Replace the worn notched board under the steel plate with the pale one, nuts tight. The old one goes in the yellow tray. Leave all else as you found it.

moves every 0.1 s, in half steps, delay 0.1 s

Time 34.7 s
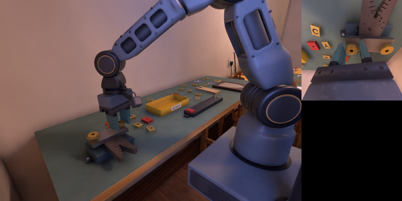C520 R472560363501600501434501425039e545470354

R500500500502616501500
R500500500500616500500
R500500500500616500500
R502498501502616501500
R500498500502616501500
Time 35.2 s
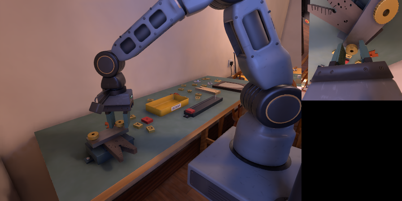C520 R472560363501600500402501519039e544470354

R500500500502612501477
R500500500502590501500
R500500500500558500500
R500500500500512500500
R501500498500470500500
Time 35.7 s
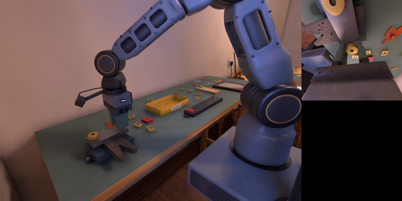C520 R472560363500600500442500582029e545470354

R501500498500428500500
R501500498498398499500
R501500498498384499500
R500500500498384499500
R500500500498384499500
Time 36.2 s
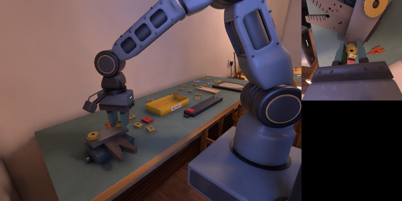C520 R472560363500600501402500519028e545469354

R500500500497384498500
R500500500498384496500
R500500500499384497500
R500500500498384499500
R500500500498384499500
